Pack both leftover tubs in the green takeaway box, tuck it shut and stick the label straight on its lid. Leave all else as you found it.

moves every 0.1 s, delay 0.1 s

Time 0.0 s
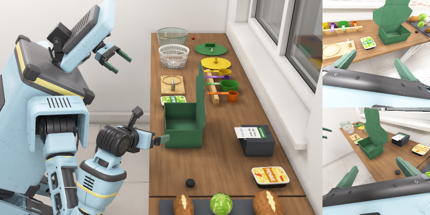C529 R497672513545541580588495453110e443718448 L461682667580548465455510411110e367713698

hold
R500498500 L500498500e497495501
R500492500e500493500 L500492500e493485504
R499485500e500485499 L499484500e490475505
R499478500e500479498 L499478500e490469505
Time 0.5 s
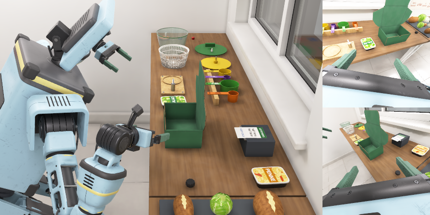C529 R497668513545541580588495453110e443714447 L461678667580548465455510411110e365707700

R500474500500500499500e502475497 L500474500500500499500e492466506
R500475500e502476497 L500475500e494468505
R500479500e501479498 L500478500e495472503
R500480500e500480499 L500480500e496475502
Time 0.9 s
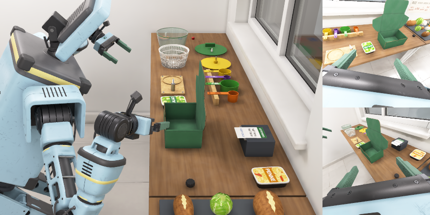C529 R496659513545540580588494453110e444706446 L460668667581548465455511411110e362696702

R500480500e500481500 L500481500e496476501
R500479500e500480500 L500480500e496474501
R500478500e501478499 L500477500e496471502
R500480500e500480500 L500479500e496473502
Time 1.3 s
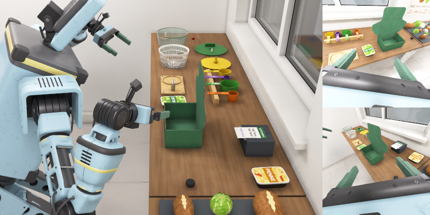C529 R496649513545540580588494453110e444697446 L460659667581548465455511411110e360685702

R500481499e499481500 L500481500e495474501
R501483500e498482501 L500484500e494475500
R501489500500500501500e495486503 L500489500e492478499
Re495494502 L501497501500500501500e494486499
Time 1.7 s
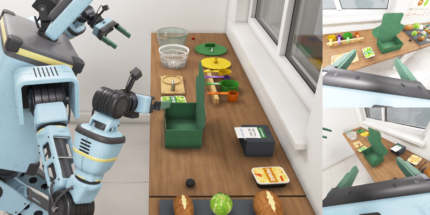C529 R497641513545540580588494453110e443687446 L460650667581548465455511411110e357671703

Le496494501
R500500501
hold
R500499500
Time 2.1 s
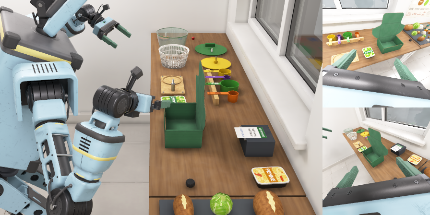C529 R497641513545541580588495453110e443687446 L461651667580548465455510411110e356669703

hold
B505504493
B515510481
B526517466
B536523454
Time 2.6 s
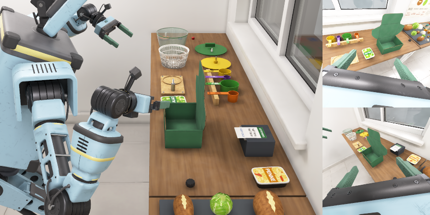C529 R497641511548540578586495450110e440687449 L467650668579548462451511413110e368669710

B543527445
B547529441
B547529440
B545528443
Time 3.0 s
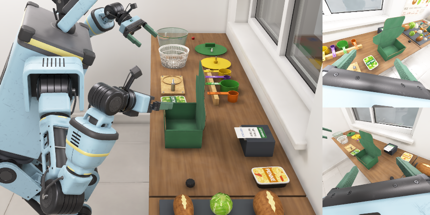C529 R501641511560540569577495436110e434687458 L497651670571548449438510423110e408669728

B539525449
B530519460
B520513473
L497498497 B509506488
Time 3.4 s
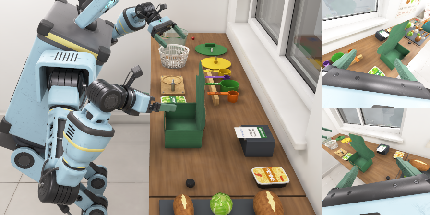C529 R504641509569541559567495426110e430687465 L523651667563548439427510432110e439669736

hold
hold
hold
hold
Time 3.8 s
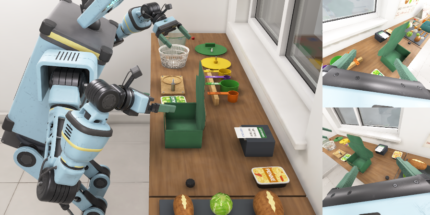C529 R503641508570540559566495425110e430686465 L524651666563548439426511433110e439669736

hold
hold
hold
R503499501501499502500 L500503500499501502500
